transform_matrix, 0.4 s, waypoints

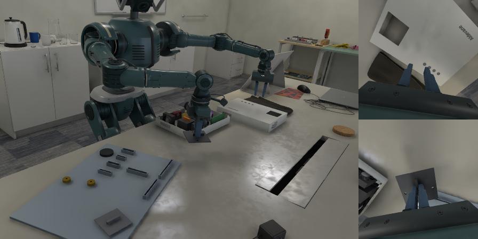R 542 -137 101, -1 1 -100, 80 -60 -1, 5. L 495 485 117, 0 0 -100, -92 -38 0, 30. Base. Camera 1099 -959 578, -57 72 -40, 76 64 7
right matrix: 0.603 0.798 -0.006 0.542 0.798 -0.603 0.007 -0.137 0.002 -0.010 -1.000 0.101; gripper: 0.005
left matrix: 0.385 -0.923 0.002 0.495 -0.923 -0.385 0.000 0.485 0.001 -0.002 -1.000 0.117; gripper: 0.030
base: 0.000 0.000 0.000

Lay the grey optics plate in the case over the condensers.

right matrix: 0.335 0.942 -0.005 0.484 0.942 -0.335 0.004 -0.004 0.002 -0.006 -1.000 0.114; gripper: 0.003
left matrix: 0.385 -0.923 0.003 0.495 -0.923 -0.385 0.000 0.485 0.001 -0.002 -1.000 0.117
